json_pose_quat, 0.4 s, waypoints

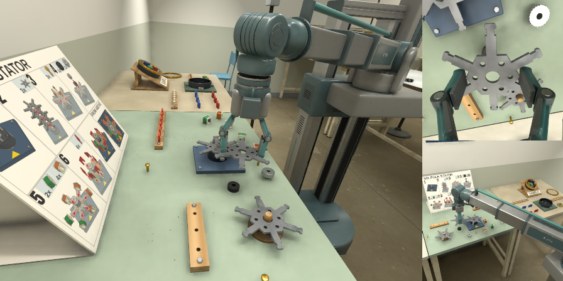R 465 -652 957, 0 0 -100, 27 96 0, 68. Camera 885 -799 1204, -87 16 -47, 14 99 7
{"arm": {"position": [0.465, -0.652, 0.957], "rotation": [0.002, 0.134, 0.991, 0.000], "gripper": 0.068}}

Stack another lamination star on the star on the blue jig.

{"arm": {"position": [0.366, -0.675, 0.951], "rotation": [0.001, 0.026, 1.000, 0.000], "gripper": 0.059}}
